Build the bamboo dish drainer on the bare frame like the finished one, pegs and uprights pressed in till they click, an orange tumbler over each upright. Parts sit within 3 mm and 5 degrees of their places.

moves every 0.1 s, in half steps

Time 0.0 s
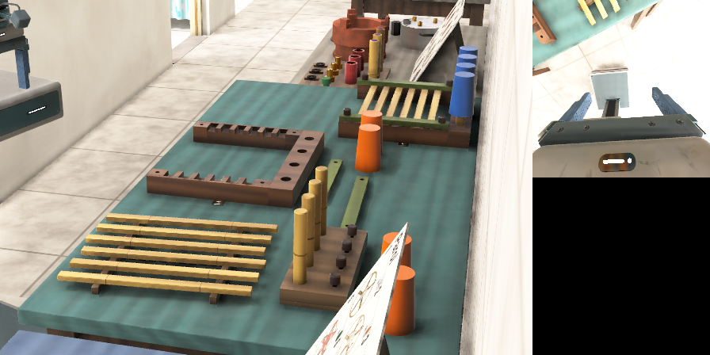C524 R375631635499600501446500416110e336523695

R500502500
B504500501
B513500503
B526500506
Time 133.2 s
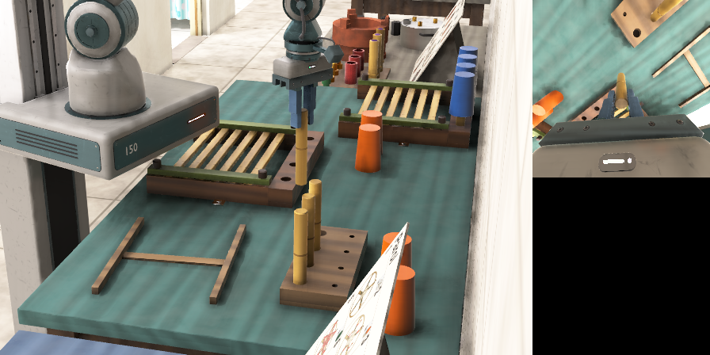C524 R513646641499600500424499435021e463517647

R474502589
R476508589
R476518585
R479528573
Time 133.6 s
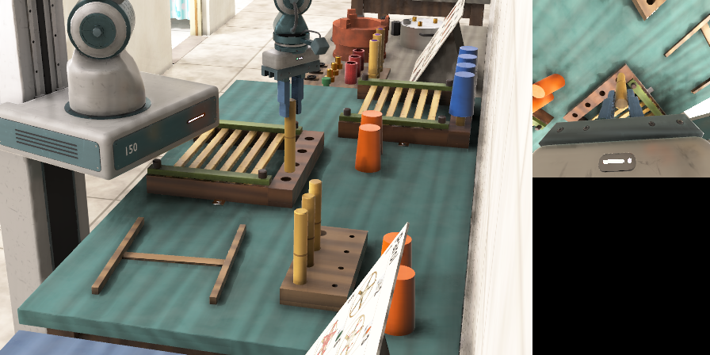C524 R508649659499600500424499435021e462516655

R487532544
R497528516
R500518500
hold
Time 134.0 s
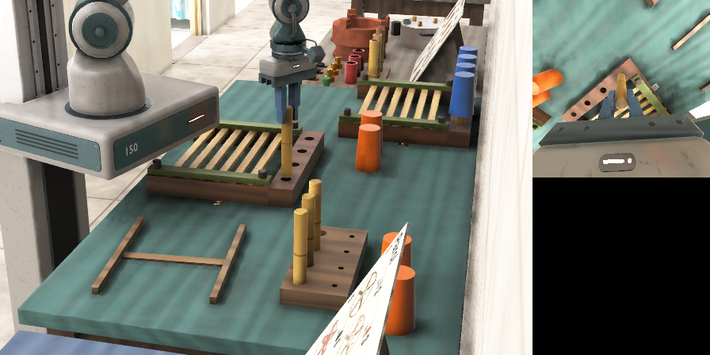C524 R507653663499600500424499435021e466518658

R498502500
hold
hold
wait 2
R500506500
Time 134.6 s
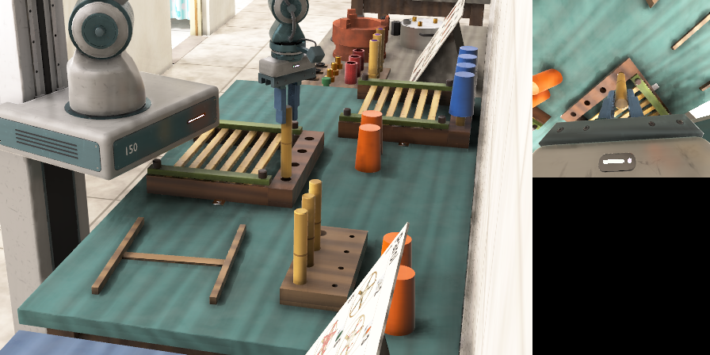C524 R507653663499600500424499435021e466518658

R498510500
R498514500
R500518500
R500528500
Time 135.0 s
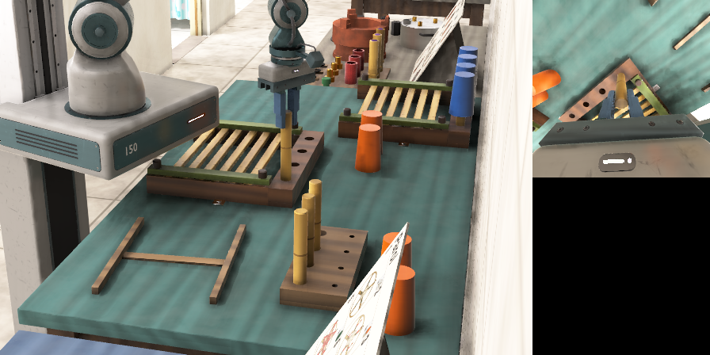C524 R507656663499600500424499435021e468519659

R500538500
R500538500
R500534500
R500530500
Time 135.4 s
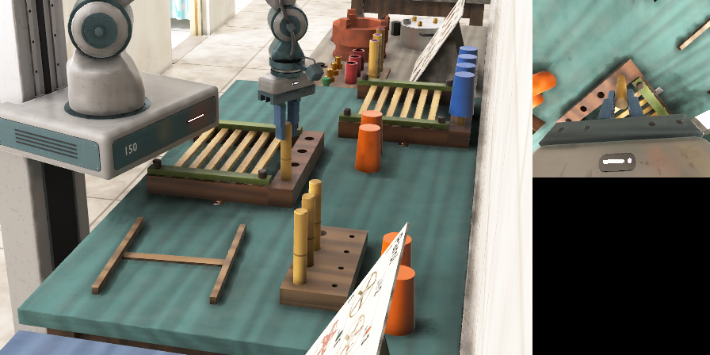C524 R507662663499600500424499435021e474523659

R500524500
R498520500
R498520500
hold
hold
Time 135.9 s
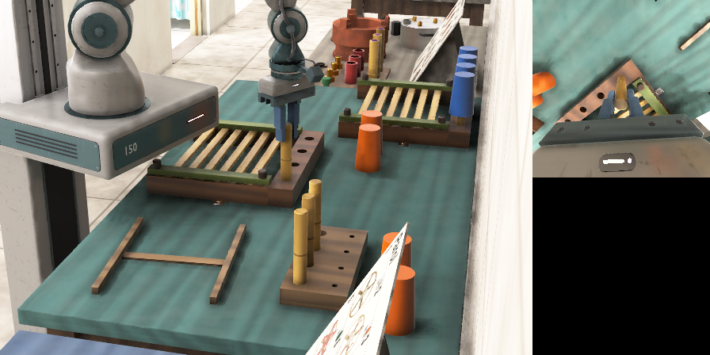C524 R507663663499600500424499435021e475523660

R498508500
R498500500
R498498500
hold
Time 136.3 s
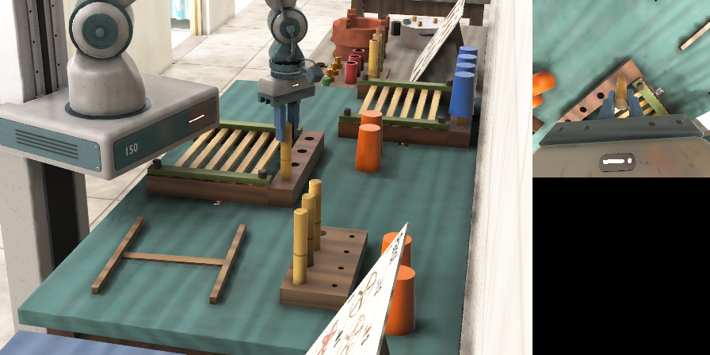C524 R507663663499600500424499435021e474523659

hold
R500498500500500502515
hold
hold
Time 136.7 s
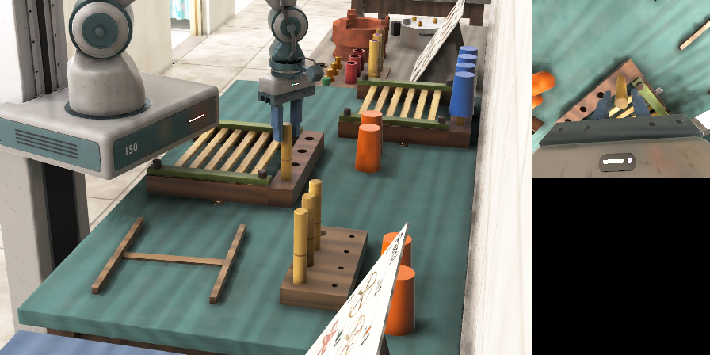C524 R507662663499600500424499435036e474523660

hold
R500482500
R500442500500500498500
R502426480
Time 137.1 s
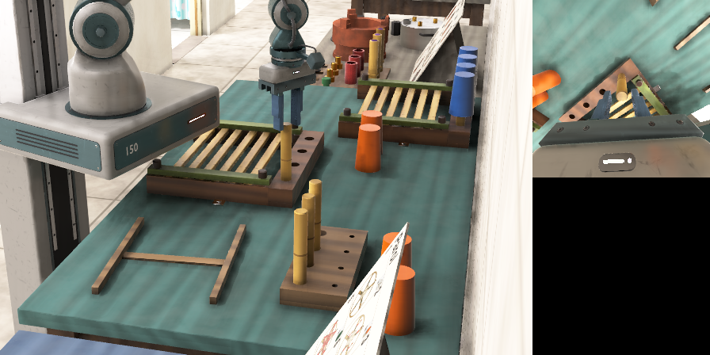C524 R507654663500600500424500435036e469519659

R507442446
R516466420
R518482410
R517490406500500500506
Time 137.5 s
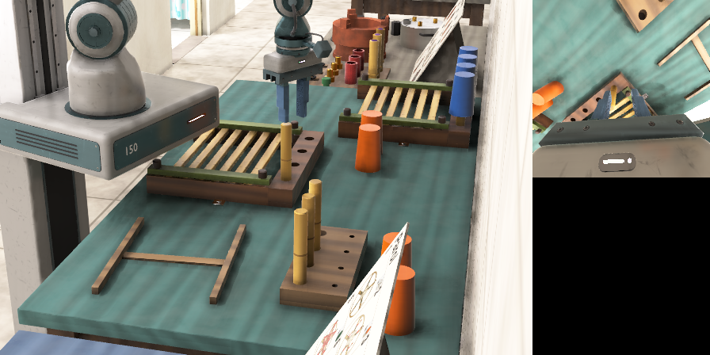C524 R510647648500600500424500435036e461515651

R515494405
R518498404
R518500404
R518500404
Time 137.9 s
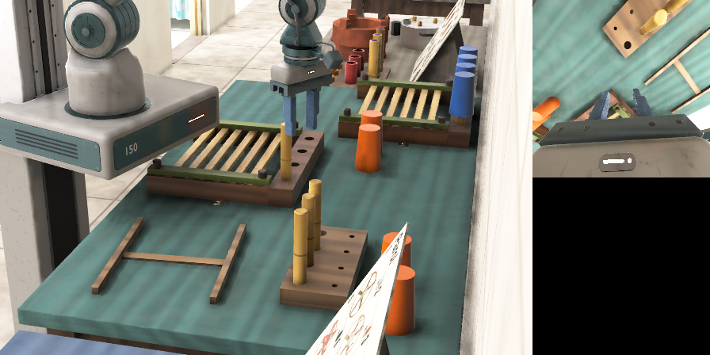C524 R513646625500600501424500435042e463517642

R515502405
R517506406
R517508406
R517516406
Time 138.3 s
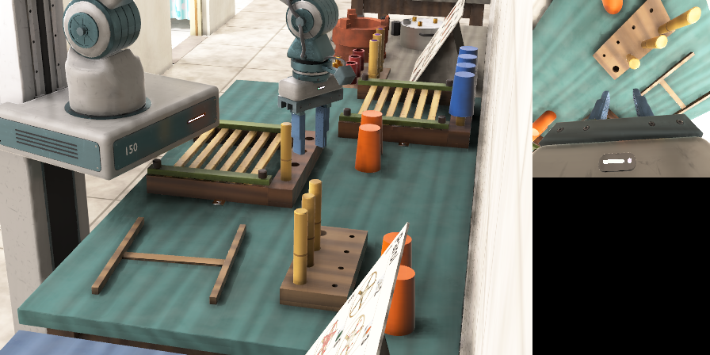C524 R516647604500600501424500435042e466521632

R514526411
R512534433498500502500
R506532469
R501522494
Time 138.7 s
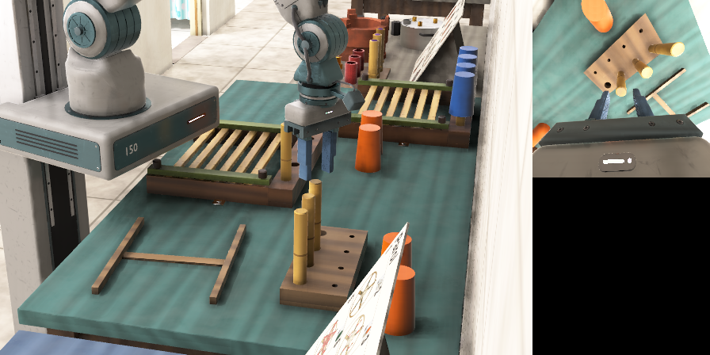C524 R518652592499600500424499435042e471527624

R500512502
hold
hold
hold
hold
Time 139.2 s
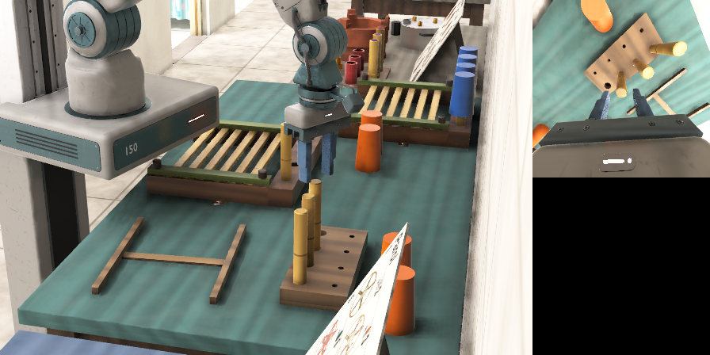C524 R518654593499600500424499435042e472527624

R500534500
R500562500
R500554500
R500524500
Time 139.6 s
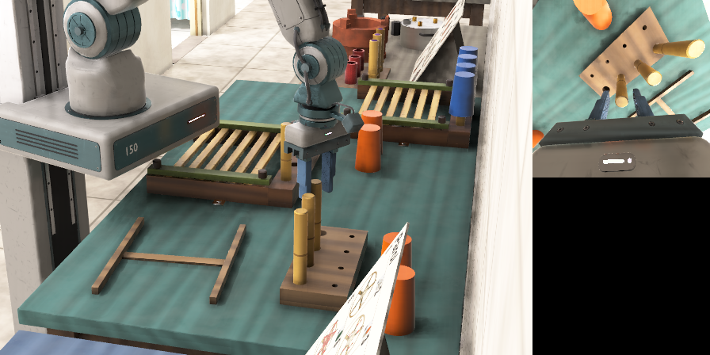C524 R518662593498600500424499435042e477532621

R498506502
hold
hold
R500502500500500500460
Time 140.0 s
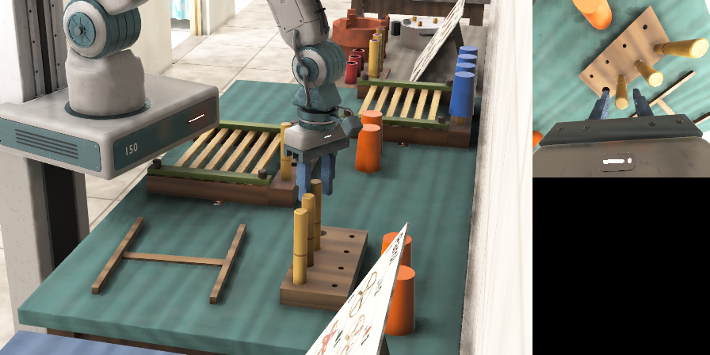C524 R518663593499600500424499435042e477532621

R500502500500500500460
R500502500500500500472
hold
hold
hold
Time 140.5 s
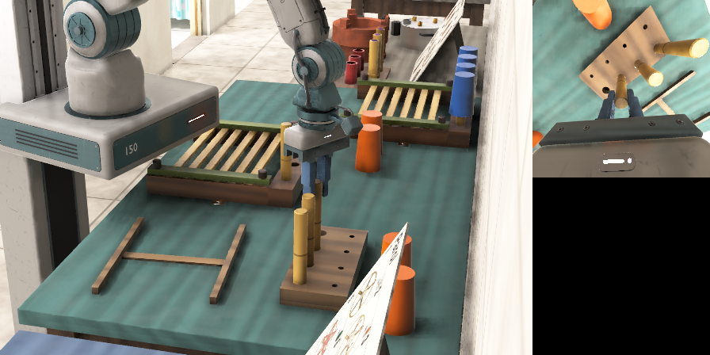C524 R518663593499600500424499435021e477532621

R500456500
R500410502
R496396518
R496410538
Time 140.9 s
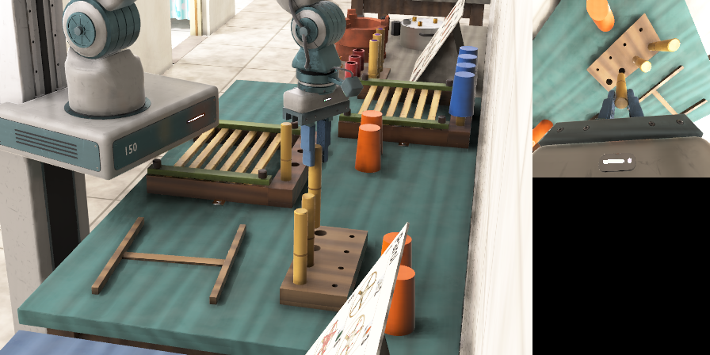C524 R517645595499600500424499435021e469524627

R496424558502500500500
R493434574
R491444584
R492450590
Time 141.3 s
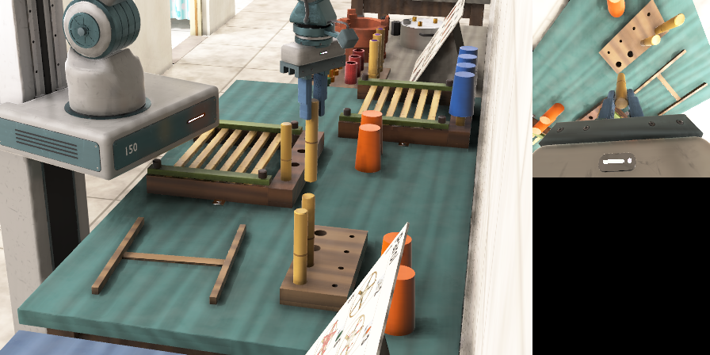C524 R517631612499600500424500435021e458515638

R493456593
R491460594
R491466596
R490472598
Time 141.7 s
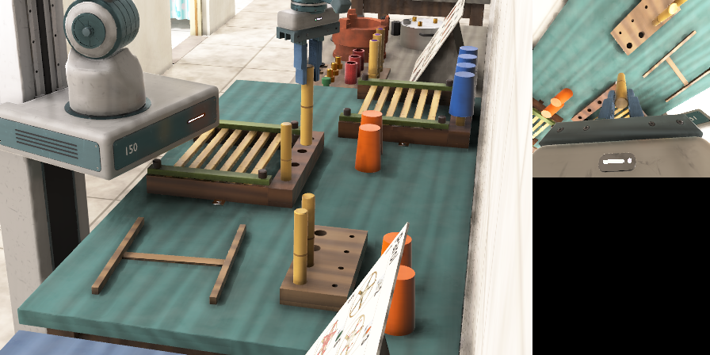C524 R515622633499600500424499435021e448511647

R492478600
R492482600
R492490600
R491498602
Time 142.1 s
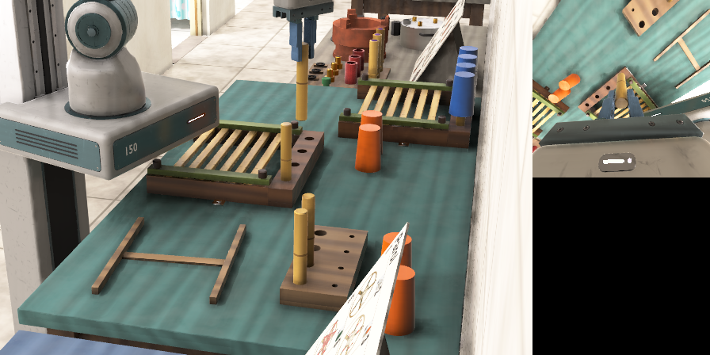C524 R514619652499600500424499435021e443509653

R491512602
R490524598
R492544588
R494564578
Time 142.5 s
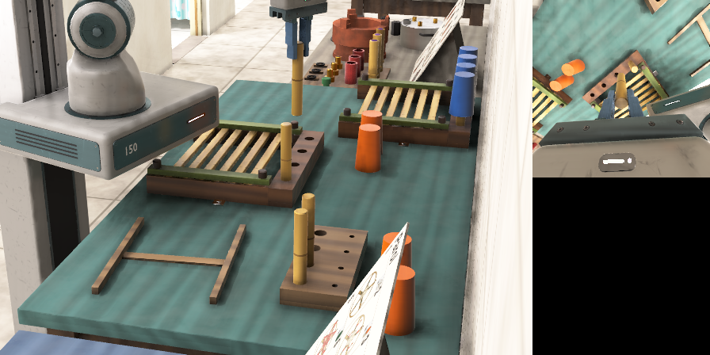C524 R513624673499600499424499435021e447510657

R496582558
R496594538
R496600518
R499598506
